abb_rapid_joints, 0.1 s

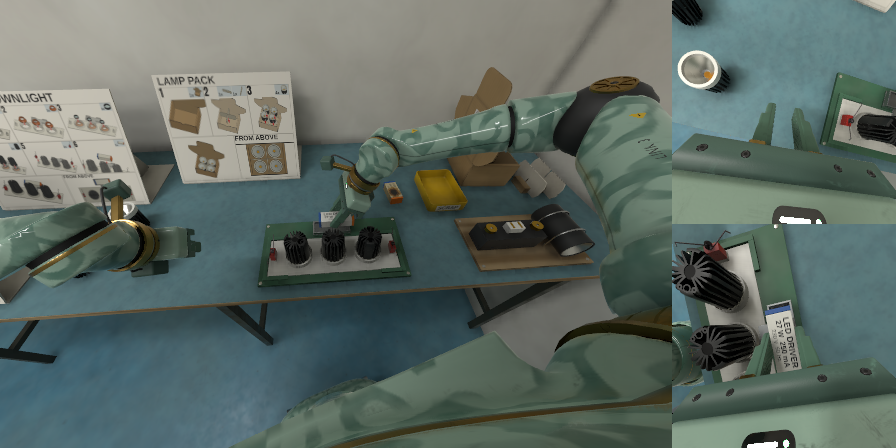R joints 103 46 -114 104 -96 50 -36, 510 -143 58, 12 44 -89, 97 -26 0, 31. L joints 116 49 -119 131 -146 73 61, 484 177 120, 50 -10 -86, -20 -98 0, 24. Torso joints 273. Base. Camera 163 -25 501, 58 -20 -79, -33 -94 0
T_ROB_R: MoveAbsJ [103.1,45.7,-114.0,104.0,-95.6,50.0,-35.9], vmax, fine, tool0;
T_ROB_R: g_MoveTo 31.2;
T_ROB_L: MoveAbsJ [115.9,48.8,-119.2,130.7,-146.1,73.3,61.3], vmax, fine, tool0;
T_ROB_L: g_MoveTo 24.2;
Set_torso [273.3];
Set_base [0.0,0.0,0.0];

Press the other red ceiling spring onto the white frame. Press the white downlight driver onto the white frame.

T_ROB_R: MoveAbsJ [101.8,43.9,-113.7,102.8,-96.3,48.8,-34.5], vmax, fine, tool0;
T_ROB_R: g_MoveTo 18.2;
T_ROB_L: MoveAbsJ [115.9,48.7,-119.2,130.8,-146.1,73.4,61.3], vmax, fine, tool0;
